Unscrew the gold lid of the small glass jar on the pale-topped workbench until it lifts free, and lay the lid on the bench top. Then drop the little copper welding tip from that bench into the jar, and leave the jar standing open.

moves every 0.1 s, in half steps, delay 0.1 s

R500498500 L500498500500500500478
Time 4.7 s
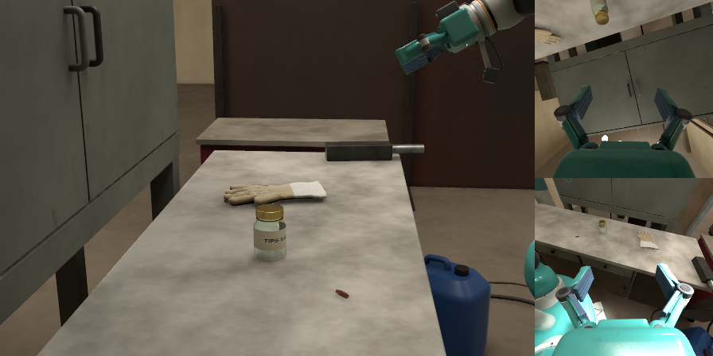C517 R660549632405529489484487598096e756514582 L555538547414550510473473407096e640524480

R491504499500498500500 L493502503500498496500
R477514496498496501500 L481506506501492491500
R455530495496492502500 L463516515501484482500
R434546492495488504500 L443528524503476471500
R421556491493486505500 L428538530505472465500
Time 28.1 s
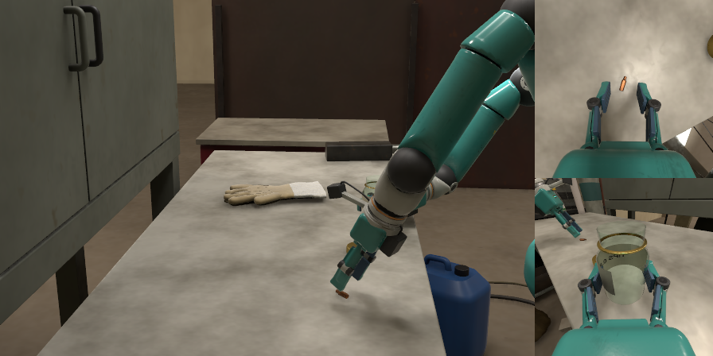C517 R555621599422509438438500578061e646560635 L531625521464588530564500577036e597517513

L492520506
L497510503
L499504503
hold
hold
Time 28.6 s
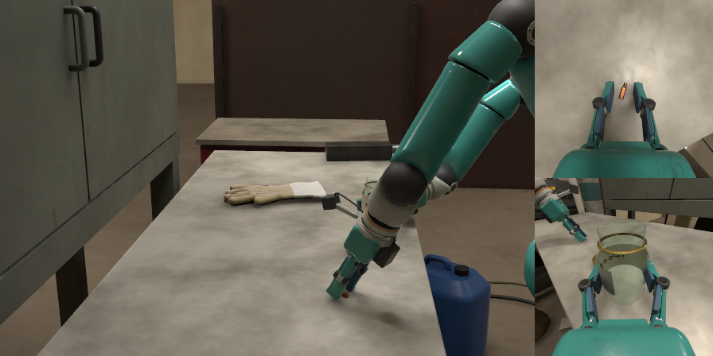C517 R555621599422509438438500578061e646560635 L530630522464588530564500577032e593520513

hold
L500496500501500502468
hold
hold
hold
hold
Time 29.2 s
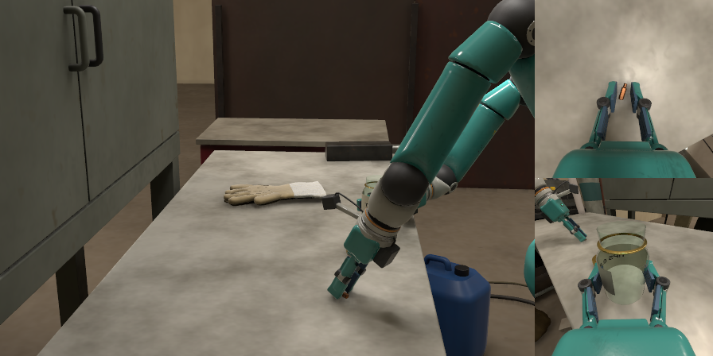C517 R555621599422509438438500578061e646560635 L530630522464588530564500577016e593520513

hold
hold
hold
L502494499
L502482499
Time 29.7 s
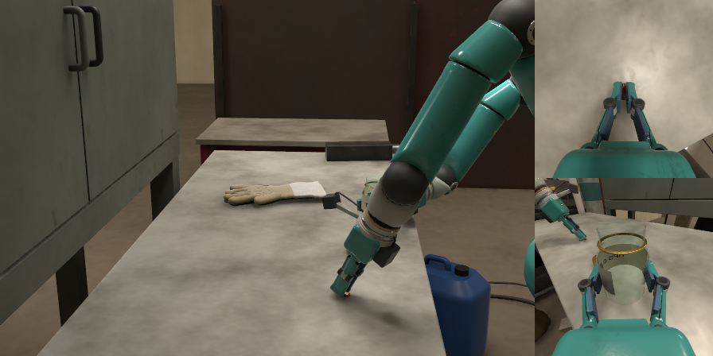C517 R555621599422509438438500578061e646560635 L530629522464588530564500577007e593520513

L505462513
L513440538500502500500
L520430559500504500500
L525430572500504500500
L526436578500506500500
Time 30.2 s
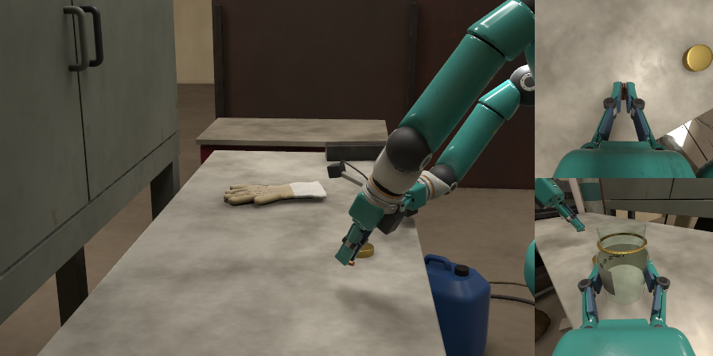C517 R555621599422509438438500578061e646560635 L533616532464588530565501576007e602514517

L527440582503506501500
L528442584503504501500
L528442584502504499500
L529448587502506499500
L530454589
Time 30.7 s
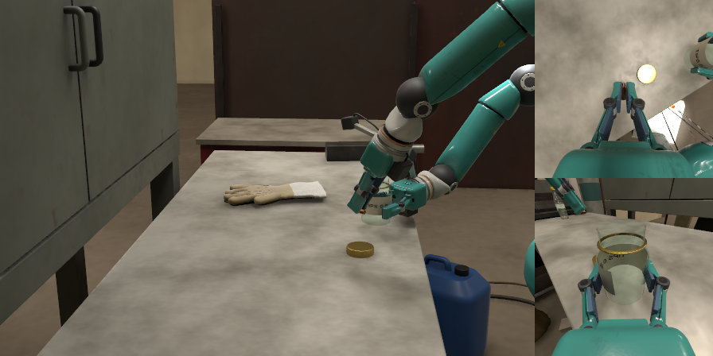C517 R555621599422509438438500578061e646560635 L541601555465588532568501573007e616507519

L532462593504504500500
L533470597504506500500
L534480598502506499500
L535490600502504499500
L533500597502504499500
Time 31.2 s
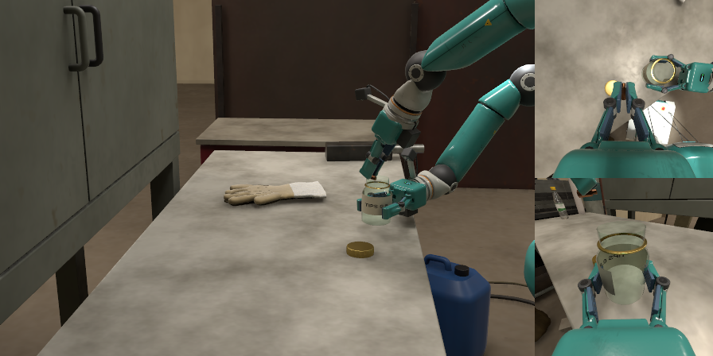C517 R555621599422509438438500578061e646560635 L550593580465588534571501570007e618507518

L531508591502504499500
L525516572
L517522547
L510520524
L504514509
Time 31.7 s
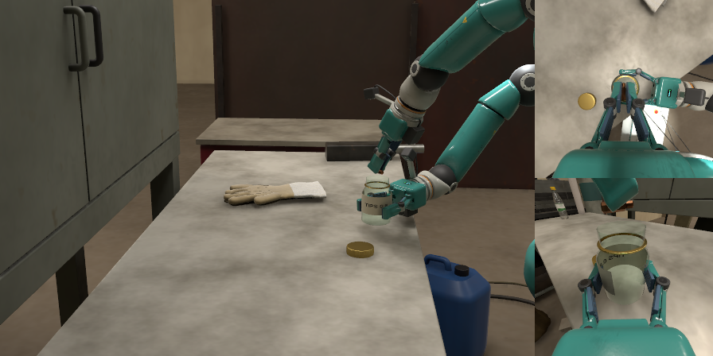C517 R555621599422509438438500578061e646560635 L556597600466587535573501569007e609508526

L503506501
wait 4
L499498498
hold
hold
L501498497500500500540
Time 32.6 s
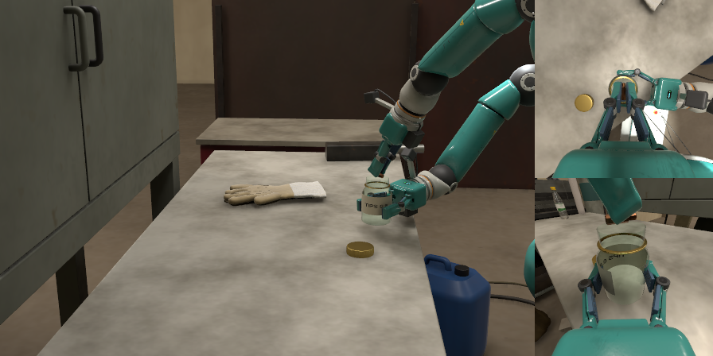C517 R555621599422509438438500578061e646560635 L556598600466587535573501569007e608509528

L502496499500500500540
L502496499502500499540
L500498500502500499540
L499498498500500500540
L499498498500500500540
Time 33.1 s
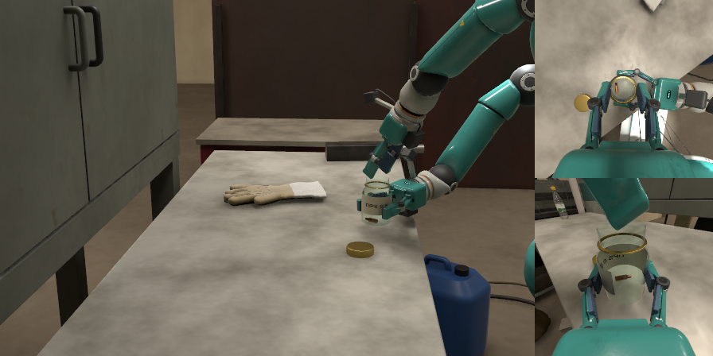C517 R555621599422509438438500578061e646560635 L556598600467587536573500569049e608509528

L502496499
hold
L502500499
L500512500
L498526501
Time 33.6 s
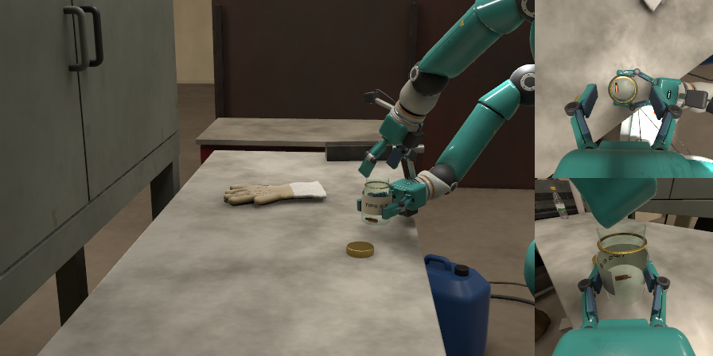C517 R555621599422509438438500578061e646560635 L556599600467587536573500568082e608509528

L498542501
L498554501
L498546501
L501532502
L502516499
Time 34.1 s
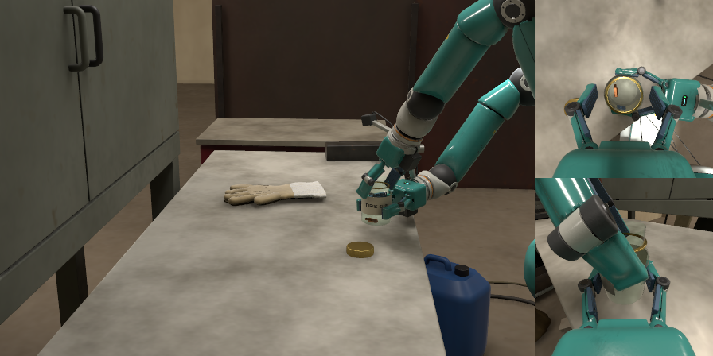C517 R555621599422509438438500578061e646560635 L555611601467587536573500568082e601511533

L502506499
hold
L500498500
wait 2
L501496497500500500460
L501496497500500500460
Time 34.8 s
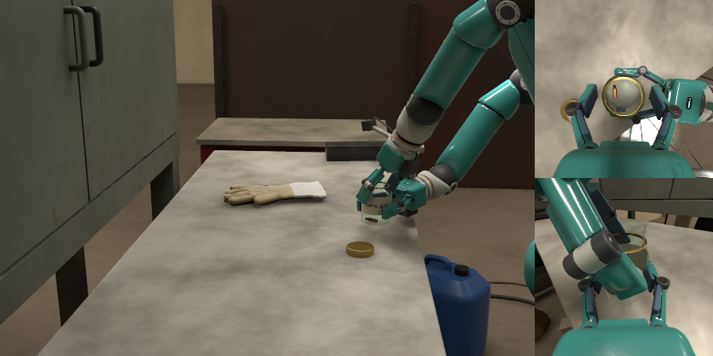C517 R555621599422509438438500578061e646560635 L556613601467587536573500569082e600512535

L502498499500500500460
L500498500500500500460
L500498500500500500460
L500496500501500502490
L502496499501500502490
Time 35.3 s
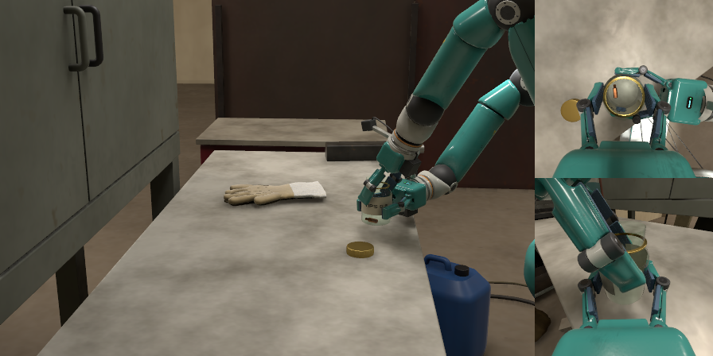C517 R555621599422509438438500578061e646560635 L556613601467587536573500569063e600512535

L502498499500500500490
hold
hold
hold
hold
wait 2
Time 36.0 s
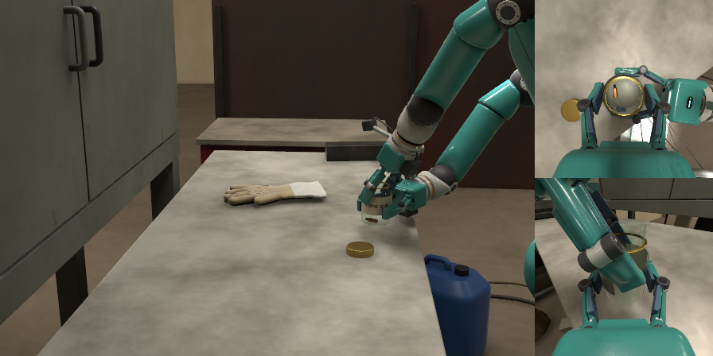C517 R555621599422509438438500578061e646560635 L556613601466587536573500569063e600512535

R499496498500500500535
hold
hold
hold
hold
hold
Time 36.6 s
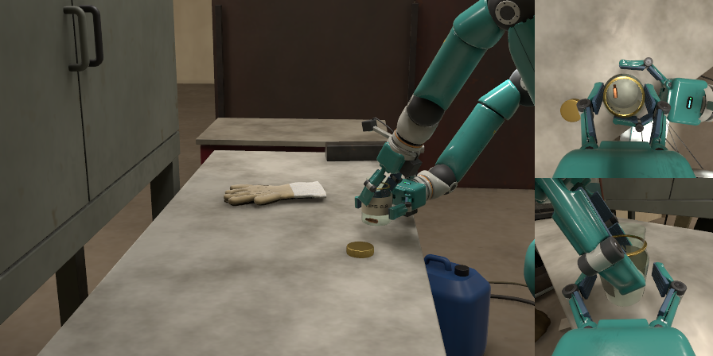C517 R555621599422509438438500578093e646560635 L556613601466587536573500569063e600512535

R509498505 L496496495
R519496514 L487496490
R535490527 L469496478500496500500
R554484543 L445496462500488500500
R564478551 L426496452500480500500
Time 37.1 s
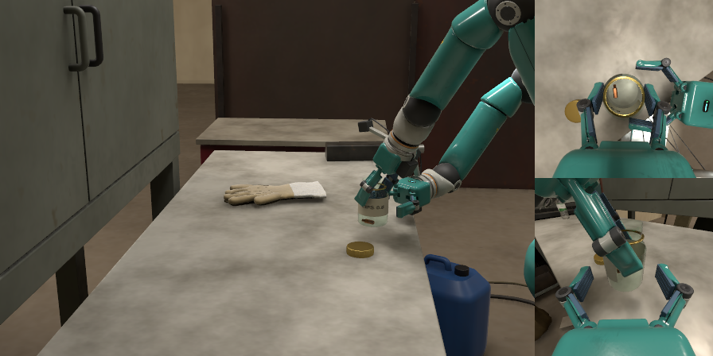C517 R559620602422509438438500578096e649558638 L552613598466587535572500569063e599512534

R565470553 L418496447501474502500
R558468547 L413494447499470503500
R548468539 L412494448498468501500
R535474527 L412494448500468500500
R521480515 L412496450500468500500
